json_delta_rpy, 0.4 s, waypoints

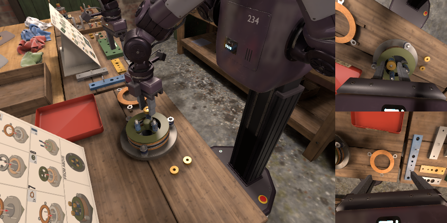R 427 -335 201, 0 1 -100, 19 -98 -1, 110. L 435 -45 124, 0 0 -100, -37 93 0, 34. Base. Camera 574 424 537, -30 -68 -66, -90 44 -5

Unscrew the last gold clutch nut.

{"right": {"position": {"x": 0.0, "y": -0.1, "z": 0.2}, "rotation": {"roll": 0.2, "pitch": 0.3, "yaw": -0.4}}, "left": {"position": {"x": -0.6, "y": 0.6, "z": 0.6}, "rotation": {"roll": 0.0, "pitch": 0.0, "yaw": -2.8}, "grip": 0.00}}
